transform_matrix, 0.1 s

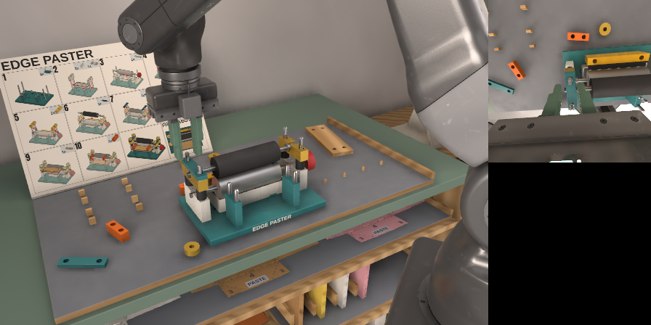R 560 -73 968, 0 0 -100, -54 -84 0, 25. Base. Camera 122 483 1319, 44 -76 -48, -87 -49 -4
matrix: 0.842 -0.539 0.002 0.560 -0.539 -0.842 0.003 -0.073 0.000 -0.004 -1.000 0.968; gripper: 0.025
base: 0.000 0.000 0.000

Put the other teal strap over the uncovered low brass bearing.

matrix: 0.891 -0.455 0.001 0.567 -0.455 -0.891 0.004 -0.054 -0.001 -0.004 -1.000 0.988; gripper: 0.028
